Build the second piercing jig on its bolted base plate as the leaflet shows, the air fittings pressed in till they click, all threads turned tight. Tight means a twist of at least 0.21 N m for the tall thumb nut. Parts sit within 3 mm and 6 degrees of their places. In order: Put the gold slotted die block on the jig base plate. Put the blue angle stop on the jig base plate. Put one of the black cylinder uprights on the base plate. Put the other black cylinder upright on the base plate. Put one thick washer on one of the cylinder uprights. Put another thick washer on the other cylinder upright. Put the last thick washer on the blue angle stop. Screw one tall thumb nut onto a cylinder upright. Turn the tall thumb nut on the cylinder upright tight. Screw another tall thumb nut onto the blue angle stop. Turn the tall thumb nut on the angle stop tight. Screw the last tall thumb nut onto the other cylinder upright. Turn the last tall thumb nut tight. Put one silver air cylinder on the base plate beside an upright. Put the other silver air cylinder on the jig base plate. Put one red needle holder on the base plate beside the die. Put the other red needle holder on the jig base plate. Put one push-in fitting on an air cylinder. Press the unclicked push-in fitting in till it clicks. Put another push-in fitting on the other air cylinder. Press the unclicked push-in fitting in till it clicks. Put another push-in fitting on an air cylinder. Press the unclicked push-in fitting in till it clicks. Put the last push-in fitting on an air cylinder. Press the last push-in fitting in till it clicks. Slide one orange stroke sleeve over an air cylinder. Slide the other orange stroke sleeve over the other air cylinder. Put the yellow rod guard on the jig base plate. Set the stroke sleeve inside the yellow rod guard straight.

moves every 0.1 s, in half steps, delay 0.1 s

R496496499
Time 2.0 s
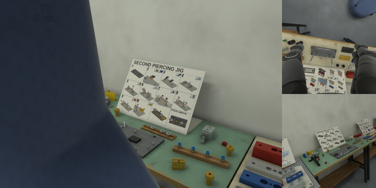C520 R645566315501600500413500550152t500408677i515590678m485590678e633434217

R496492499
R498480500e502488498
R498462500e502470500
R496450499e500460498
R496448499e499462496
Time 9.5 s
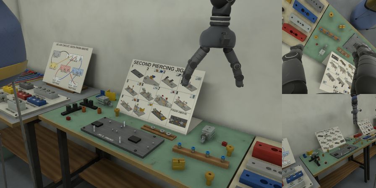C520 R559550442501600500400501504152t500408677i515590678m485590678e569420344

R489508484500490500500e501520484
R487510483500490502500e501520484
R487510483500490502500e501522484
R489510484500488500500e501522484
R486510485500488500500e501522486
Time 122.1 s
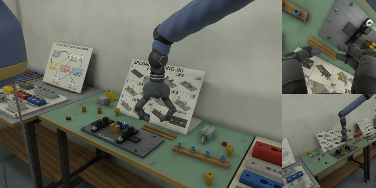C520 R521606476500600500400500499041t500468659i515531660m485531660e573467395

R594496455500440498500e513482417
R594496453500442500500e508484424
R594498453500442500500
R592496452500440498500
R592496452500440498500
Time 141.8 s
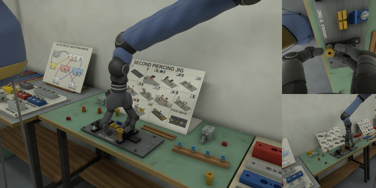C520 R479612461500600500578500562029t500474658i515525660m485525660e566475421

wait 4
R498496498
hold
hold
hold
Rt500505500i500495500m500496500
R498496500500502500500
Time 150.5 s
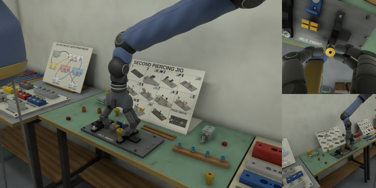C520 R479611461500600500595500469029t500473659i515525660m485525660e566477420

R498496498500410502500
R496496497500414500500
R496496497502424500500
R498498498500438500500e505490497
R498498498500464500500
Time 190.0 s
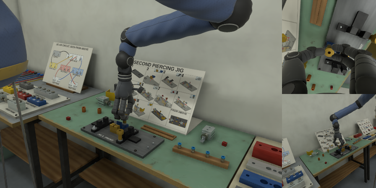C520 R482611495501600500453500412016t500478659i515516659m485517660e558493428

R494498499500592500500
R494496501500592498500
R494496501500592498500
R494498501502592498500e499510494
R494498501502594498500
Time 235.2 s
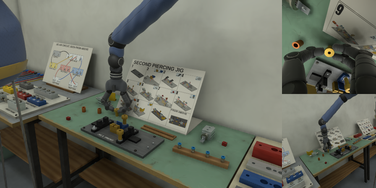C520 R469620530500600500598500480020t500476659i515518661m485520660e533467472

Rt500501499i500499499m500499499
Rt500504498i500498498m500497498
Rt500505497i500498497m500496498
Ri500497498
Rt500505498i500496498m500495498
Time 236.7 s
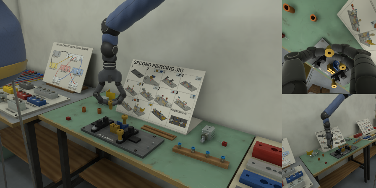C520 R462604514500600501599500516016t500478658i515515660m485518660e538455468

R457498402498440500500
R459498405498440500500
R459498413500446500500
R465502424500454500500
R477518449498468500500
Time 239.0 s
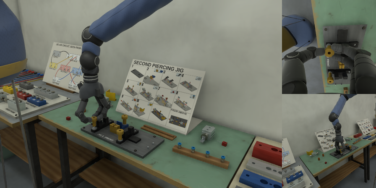C520 R449610483501600500567499574016t500478658i515515660m485518660e536464469

R498502498t500506498m500493496
R498504500
R498508500e498506500
R498508500e500504500
R498494500e510500492
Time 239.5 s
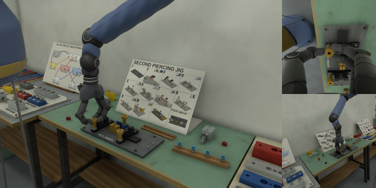C520 R449612483502600500567499574015t500478658i515514660m485518659e536465469

hold
R498498498
hold
hold
hold
R498496500500524500500
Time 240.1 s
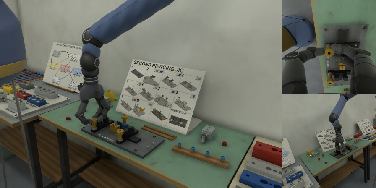C520 R449611483501600500567499574016t500478659i515514660m485518659e536465469

R498496500502550500500
R498498498502570500500
R498498498500584500500
R498496500500590500500e509516485
R498498498502590500500
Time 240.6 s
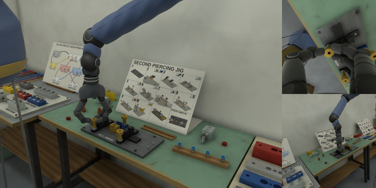C520 R449611483501600500595500532016t500478659i515514660m485518659e539469466

R496498497502590498500
R496496497500590498500e511518486
R496498497500590500500
R496498497502592500500e512516482
R496498497502592498500
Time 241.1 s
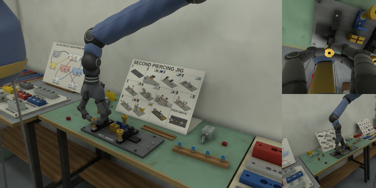C520 R449612483500600500580500440016t500478659i515515660m485518659e542474461

R494498497500590498500
R494498497500590500500
R494498499500590500500e507516487
R494498497500590498500
R494498499500592498500
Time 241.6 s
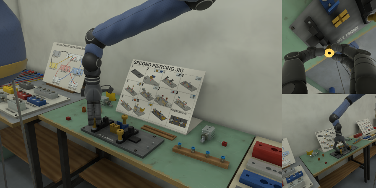C520 R450612483500600500513500401016t500478659i515515660m485518659e543478458

R494498499500592498500e508516487
R494498499502590498500
R492498499502590498500
R492498499500590500500e504512491
R494498501500590500500
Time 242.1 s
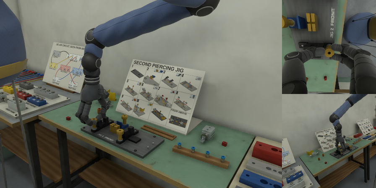C520 R450612483500600501432501427016t500478659i515514660m485518659e544484455

R494498501500592500500
R494498501500592500500
R494498501500590498500e501512494
R494498501500590498500
R493498503500590500500
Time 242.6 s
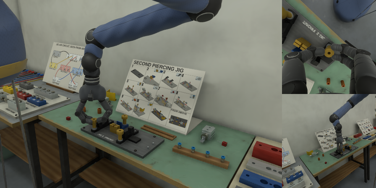C520 R449612482500600500400500507016t500478659i515514660m485518659e545487453

R496498501500590500500e504512489
R496498501500592498500
R496498501500592498500
R496498501502590500500t500507496m500495498e505512487
R496498501502590500500
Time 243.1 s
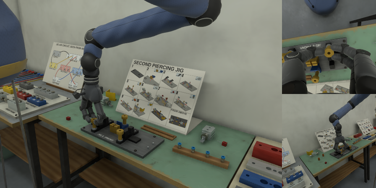C520 R449612483500600500442500582016t500477659i515514660m485517659e545491451

R496498501500590500500e503506493
R496498501500580500500e500480508
R496498501500564498500
R498496500500536498500e502494500
hold
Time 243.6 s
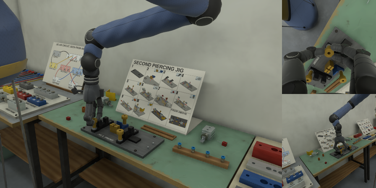C520 R449612483500600500516500599016t500478658i515514660m485518659e545490452

hold
R496498499t500506498i500498499m500496499
R496498499500496500500t500502499i500499499m500498499
R498498500500486500500t500499500i500501500m500501500
R498498500500474500500t500498500i500502500m500502500
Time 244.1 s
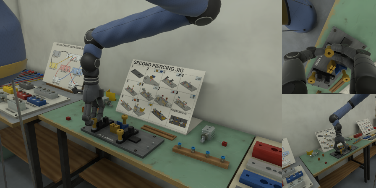C520 R449612483500600501520499598016t500477658i515514660m485518660e545490452

R498498498500448500500t500497500i500503500m500504500e502490500
R498498498500422500500t500496500i500504500m500504500
R498496498500412500500t500496500i500508500m500505500
R500496498498412500500t500498500m500503500e501484504
R500498500498412500500t500501500i500505500
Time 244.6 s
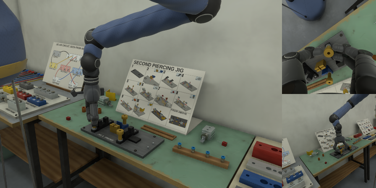C520 R449612483500600501464499593026t500472659i515520660m485523660e545488453

R498498500500412500500e501484504
R498498498500412500500
R498496500500412500500t500501500
R498498500500412500500e501484504
R498496500500412500500
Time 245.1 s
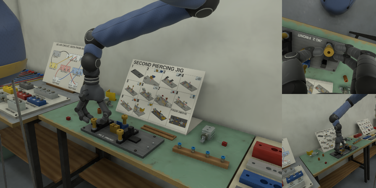C520 R449612483500600501406500534029t500473658i515524660m485524660e544484456

R498496500498412500500
R498498500498412500500e499486506
R498498500500412500500
R498496500500412500500e501480506
R496496499500412500500
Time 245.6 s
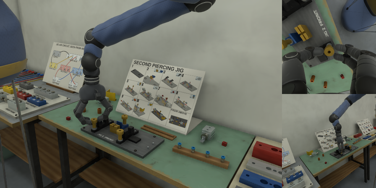C520 R449612483500600500413500451028t500474658i515524660m485524660e543480458

R496496499500412500500
R496498499500412500500e499484506
R496498499500412500500
R496498499500412500500e499480508
R496496499500412500500
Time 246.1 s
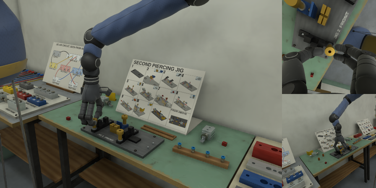C520 R449612483500600501481501402028t500474658i515524660m485524660e541475462

R498496498498412500500
R496498497498412500500e499482508
R496498499500412500500
R498496500500412500500
R498496498500412500500e497482506
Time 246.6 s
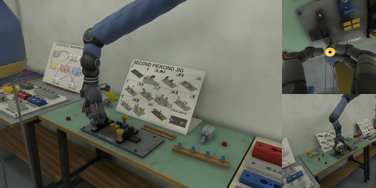C520 R448612483500600500562500421028t500474658i515524660m485524660e539470466

R497498495500412502500
R496496497500412502500e493480507
R498496498500412500500
R496496497500412500500
R498498498500412500500e492480509
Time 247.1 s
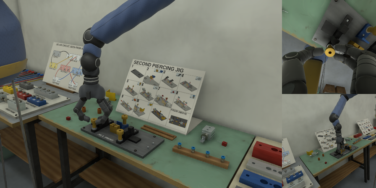C520 R448611483500600501600500504028t500474658i515524660m485524660e536463469

R498498498500410500500
R499498496498412500500
R498496498498424500500e515512486
R498496500500438500500
R498498498500464500500
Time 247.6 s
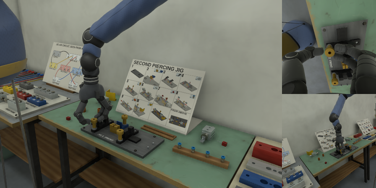C520 R448611483500600500571500570028t500474658i515524660m485524660e535461470

R498498498
hold
hold
R498498500500502500500t500505500i500495500m500495500
hold
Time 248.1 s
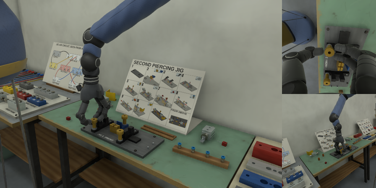C520 R449611483500600500559500581028t500474658i515524660m485524660e535462470

R498498498500506500500t500504500i500495500
R496498497500512500500t500498500i500495500m500495500
R496498499500528500500i500495500m500499500
R498498500500548500500t500499500i500501500
R496498497500566498500t500504498i500499498m500497498
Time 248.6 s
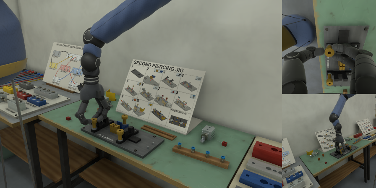C520 R449611483500600500568500573020t500476659i515518660m485520660e536463470

R496496497502580498500t500508496i500496497m500494497
R496496499502586500500t500509496i500494497m500493497
R496496499500588500500i500494497e511520484
R498496500500586498500t500507497i500493497m500492497
R496496499500586498500t500507497e513516486
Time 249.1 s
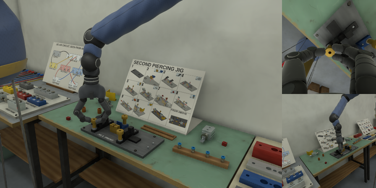C520 R449612483500600500600500506016t500479657i515517659m485519660e539468466

R496496499502586500500i500493497
R496496499502586498500e511516486
R496496497500586498500
R496496499500588500500
R496496497500588500500e509514485
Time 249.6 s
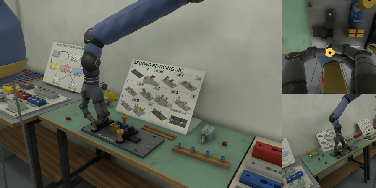C520 R449612483500600500572500430016t500479658i515517660m485519660e541473463

R496496497500586498500
R494496499502586498500
R494496499502586498500
R494496499500586500500e506512489
R494496499500586500500
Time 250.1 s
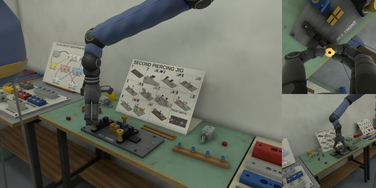C520 R449612483500600500495500400016t500479658i515517660m485518660e543478459

R494496499500586498500
R494496499500586498500
R494496499500586498500e506514489
R494496499500588498500
R494496499500588498500e506514489
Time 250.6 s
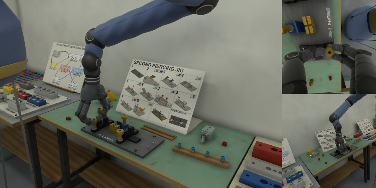C520 R450612483500600500418500443016t500479658i515516660m485518660e544483456

R494496501502586500500
R494496501502586500500e504510489
R494496501500586500500
R494496501500586500500
R494496501500586498500e503512493
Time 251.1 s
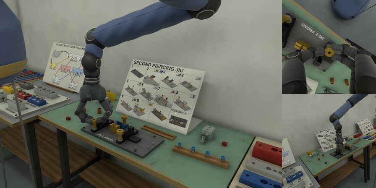C520 R449612483500600500401500516016t500478658i515516659m485518660e545486454

R494496501500586498500
R494496501500586500500
R496496501500586500500e506508489
R496496499500588500500
R494496501500588498500
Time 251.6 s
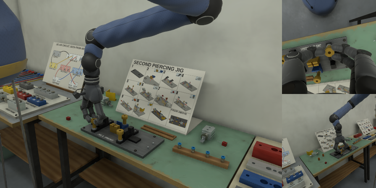C520 R449612482500600500445500584016t500478658i515516660m485518660e545489452

R496496501500584498500
R496494499502574500500e506504489
R496494499502562500500
R496496499500536500500
hold
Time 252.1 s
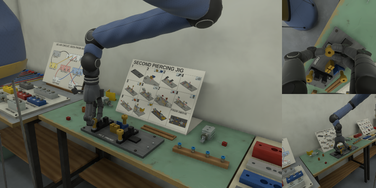C520 R449612483500600500517500598016t500479658i515516660m485518660e545492450

hold
Rt500506498i500495498m500495498
R496496499500496500500t500502499i500498499m500498499
R496496499500486500500t500499500i500501500m500501500
R498496500500472500500t500498500i500502500m500502500
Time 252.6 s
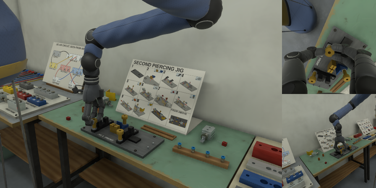C520 R449612483500600500521500598016t500478658i515516660m485518660e545493450

R498496500500446500500t500497500i500503500m500503500
R498496500500422500500t500496500i500504500m500504500e502488502
R498498498500412500500t500496500i500507500m500505500
R500498498500412500500t500499500e501484504
R500498498500412500500m500502500
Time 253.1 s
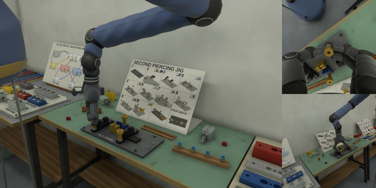C520 R449611483500600500465500594026t500473658i515521660m485523660e545491451

R498496500500412500500
R498496500500412500500e501486504
R498498500500410500500
R498498500500410500500
R498498500500412500500e501484504
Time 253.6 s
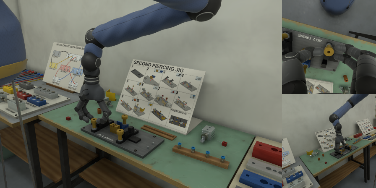C520 R449611483500600500406500534029t500473658i515525660m485525660e545487454

R498496500500412500500
R498496502500412500500
R496498499500412500500e499486506
R496498499500412500500
R498496500500412500500
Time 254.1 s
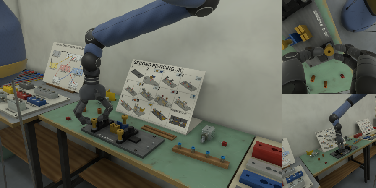C520 R449612483500600500413500451029t500473658i515525660m485525660e544483456

R498498498500412500500e499482506
R496498499500412500500
R496496501500412500500
R498496500500412500500e499482506
R496498497500412500500
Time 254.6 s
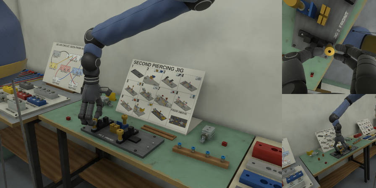C520 R449611483500600500480500402029t500473658i515525660m485525660e543478459

R496498497500412500500
R496496499500412500500
R498498498500412500500e497482507
R496498497500412500500
R496496499500412500500
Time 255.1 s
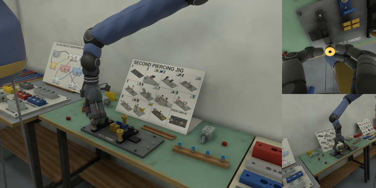C520 R449612483500600500562500421029t500473658i515525660m485525660e541474462

R496496497498412500500e497484507
R496498497498412500500
R498498498500412500500e497480507
R498498498500412500500
R498496498500412500500
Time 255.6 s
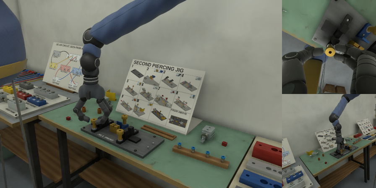C520 R448612483500600500600500495029t500473658i515525660m485525660e539469466

R498496498500412502500e497480504
R498498498500414502500
R498498498500424500500
R498496498500438500500
R498496498500464500500
